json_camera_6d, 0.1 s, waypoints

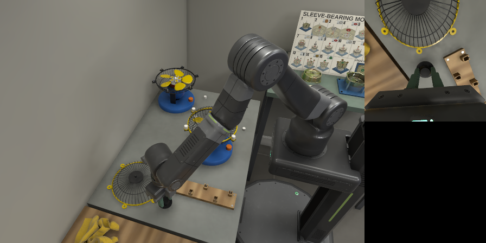R -60 270 892, 1 72 69, 68 -51 52, 28. Base. Camera 862, -2 -72 -69
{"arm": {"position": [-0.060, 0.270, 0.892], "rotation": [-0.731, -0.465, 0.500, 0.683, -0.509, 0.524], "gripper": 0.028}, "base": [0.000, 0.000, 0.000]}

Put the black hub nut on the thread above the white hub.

{"arm": {"position": [-0.058, 0.242, 0.904], "rotation": [-0.736, -0.461, 0.496, 0.677, -0.521, 0.520], "gripper": 0.000}, "base": [0.000, 0.000, 0.000]}
